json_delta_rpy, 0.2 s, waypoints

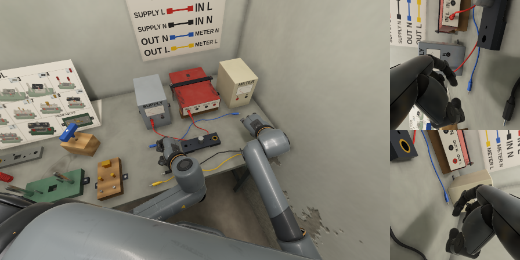R 566 -146 73, 47 -33 -82, 74 65 17, 11, tips 17 27 108, 26 66 109, 6 43 75, -13 41 66. L 372 202 76, -1 69 -72, -98 -15 -14, 12, tips 17 -27 108, 26 -66 109, 6 -44 75, -13 -41 67. Base. Head 12 55. Camera 121 15 635, 56 12 -82, 21 -98 0

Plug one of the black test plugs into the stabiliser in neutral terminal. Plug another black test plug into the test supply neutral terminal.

{"right": {"position": {"x": -1.1, "y": -34.1, "z": -6.9}, "rotation": {"roll": -1.6, "pitch": 0.1, "yaw": -8.5}, "thumb": {"thumb_x": 0.0, "thumb_y": -0.2, "thumb_z": 0.0}, "index": {"index_x": -0.1, "index_y": 0.1, "index_z": 0.0}, "middle": {"middle_x": 0.0, "middle_y": 0.0, "middle_z": -0.7}, "ring": {"ring_x": -0.2, "ring_y": -0.1, "ring_z": -0.2}}, "left": {"position": {"x": -16.8, "y": -9.9, "z": -5.5}, "rotation": {"roll": 3.0, "pitch": -0.1, "yaw": 8.5}, "thumb": {"thumb_x": -0.7, "thumb_y": -0.8, "thumb_z": 0.1}, "index": {"index_x": -0.2, "index_y": 0.7, "index_z": -0.1}, "middle": {"middle_x": 0.0, "middle_y": 0.0, "middle_z": 0.1}, "ring": {"ring_x": 0.0, "ring_y": 0.0, "ring_z": 0.1}}, "base": {"forward": 0.2, "left": 0.0, "turn_left": 0.0}, "head": {"pan": -0.1, "tilt": 0.0}}
